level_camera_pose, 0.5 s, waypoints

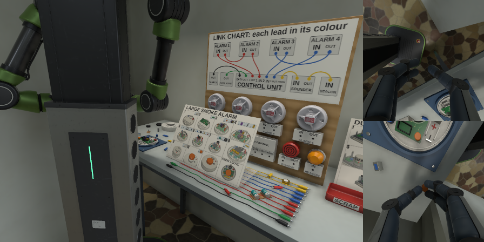R -356 397 1192, -1 100 -3, -21 -4 -98, 3, tips 0 -11 145, 12 10 147, -12 9 147. L -397 388 987, -3 100 -4, -10 3 99, 17, tips 0 17 146, 12 -17 146, -12 -17 147. Base. Camera 474, 0 27 96, 100 -1 0
R411599548499600497479496402003t500500500i500500500m500500500 L401597497497600496490503599017t500500500i500500500m500500500 B500500500

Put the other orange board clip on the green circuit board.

R444598533494600498414493450000t500502499i500498499m500499499
